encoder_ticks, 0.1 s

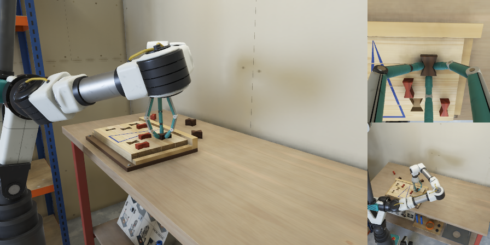R joints 136 68 -111 116 -75 95 -5, 451 -278 910, 0 -1 -100, -63 -78 1, 22, tips 0 -18 199, 14 9 200, -15 9 199. Torso joints 199. Base. Camera -182 -1017 1215, 69 68 -26, 70 -71 -2
3591,2826,783,3372,1190,3128,1990,22,0,-18,199,14,9,200,-15,9,199,199,0,0,2048

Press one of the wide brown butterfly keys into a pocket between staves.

3606,2814,794,3351,1208,3148,1992,28,0,-23,199,19,12,200,-20,11,199,199,0,0,2048
